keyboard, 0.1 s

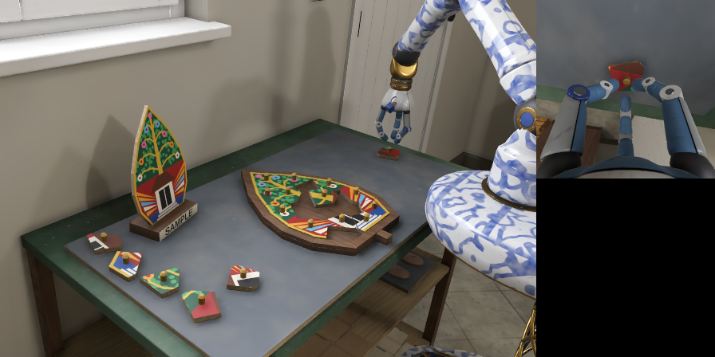R 403 576 1452, 1 100 -1, -54 1 84, 22, tips 0 -19 147, 17 10 147, -16 9 147. Base. Camera 653, 3 45 89, 100 -6 0

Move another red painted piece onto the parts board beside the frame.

> f2
